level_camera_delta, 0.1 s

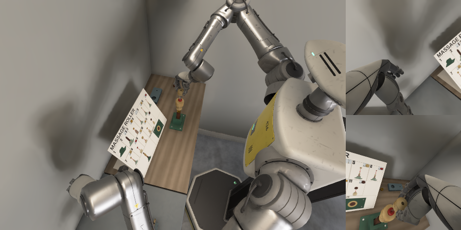R 71 679 683, -2 100 1, -60 -2 80, 27, tips 14 25 134, 26 69 136, 6 69 135, -11 47 60. L -243 642 144, 0 100 0, 92 0 -40, 104, tips 9 10 133, 25 -112 135, 7 -113 135, -11 -113 131. Base. Camera 982, 3 80 60, 100 -4 0

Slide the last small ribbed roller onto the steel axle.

R500506500500500500485t501512498i498491497m501496499r500500500 L500500500500500500500 B500500500
